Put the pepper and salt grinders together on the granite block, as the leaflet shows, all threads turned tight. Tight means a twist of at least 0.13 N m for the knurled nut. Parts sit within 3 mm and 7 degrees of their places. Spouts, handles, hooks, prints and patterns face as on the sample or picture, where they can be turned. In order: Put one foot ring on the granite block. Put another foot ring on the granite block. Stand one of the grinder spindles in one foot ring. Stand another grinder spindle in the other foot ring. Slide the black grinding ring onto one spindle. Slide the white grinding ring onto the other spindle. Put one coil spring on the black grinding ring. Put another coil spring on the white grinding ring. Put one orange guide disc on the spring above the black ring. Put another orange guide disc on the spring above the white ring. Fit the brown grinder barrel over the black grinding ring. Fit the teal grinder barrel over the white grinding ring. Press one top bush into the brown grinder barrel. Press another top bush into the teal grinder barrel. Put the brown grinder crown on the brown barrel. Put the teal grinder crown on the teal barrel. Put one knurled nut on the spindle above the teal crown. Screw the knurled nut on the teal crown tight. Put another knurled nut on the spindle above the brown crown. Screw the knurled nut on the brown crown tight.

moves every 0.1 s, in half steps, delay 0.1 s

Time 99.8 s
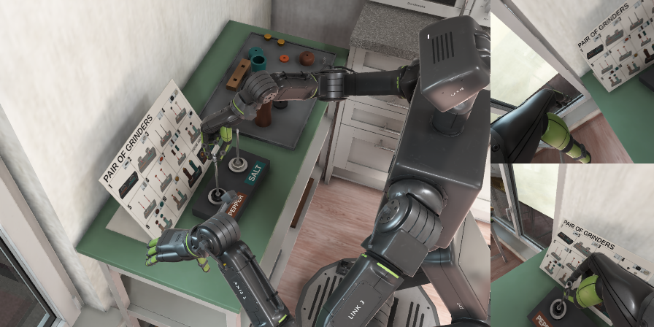C552 R476770470490592463401495512002t515534624i516557626m506544565r490541557l479541552e559763527 L462767392501600500593499463096t515512623i521394624m504394625r487393622l472396602e527756333

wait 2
R507506503e503500506
R509518503e510506508
R507532503500500502500
R504542501
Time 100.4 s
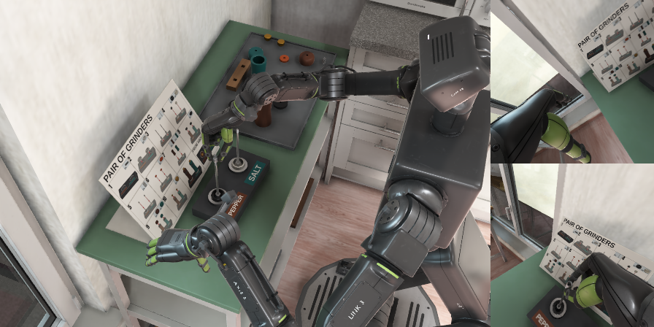C552 R476772470490592463401495512002t515534624i516557626m506544565r490541557l479541552e560764528 L462767392501600500593499463096t515512623i521394624m504394625r487393622l472396602e527756333

R504560501
R502574502
R502580502
R504580501
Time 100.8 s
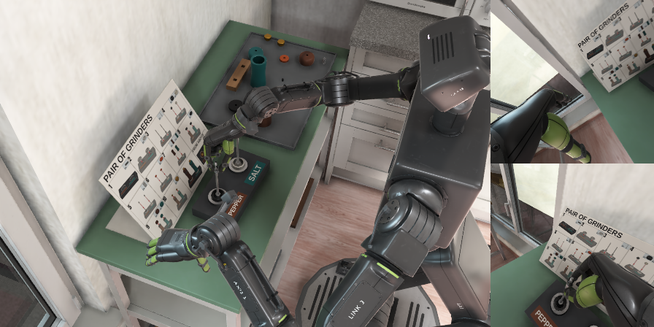C552 R476785470490592463401494512002t515534624i516557626m506544565r490541557l479541552e565770527 L462767392501600500593499463096t515512623i521394624m504394625r487393622l472396602e527756333

R504578501
R502572502
R502556502
R504538501
